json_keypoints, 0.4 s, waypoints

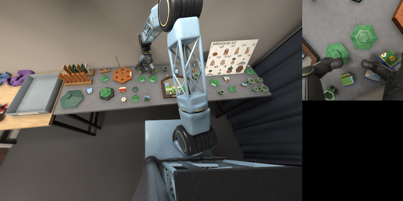R 690 217 65, -22 -3 -97, 62 77 -16, 42, tips 0 -35 158, 30 124 158, 0 31 159, -30 123 159. Base. Head -2 63. Camera 4 201 804, 45 -1 -89, -3 -100 0
{"arm": {"points": [717.2, 220.2, 181.8, 671.3, 193.0, 69.9, 709.5, 240.7, 59.9], "thumb": [0.0, -34.6, 157.5], "index": [30.3, 123.6, 157.7], "middle": [0.0, 30.6, 159.0], "ring": [-30.3, 123.1, 158.5]}, "base": [0.0, 0.0, 0.000], "head": [-0.030, 1.099]}

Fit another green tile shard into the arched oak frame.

{"arm": {"points": [707.5, 240.3, 176.1, 659.7, 255.6, 62.4, 723.3, 266.4, 55.6], "thumb": [0.0, -35.6, 157.5], "index": [30.3, 124.3, 156.6], "middle": [0.0, 32.9, 159.9], "ring": [-30.3, 124.9, 157.2]}, "head": [-0.028, 1.099]}
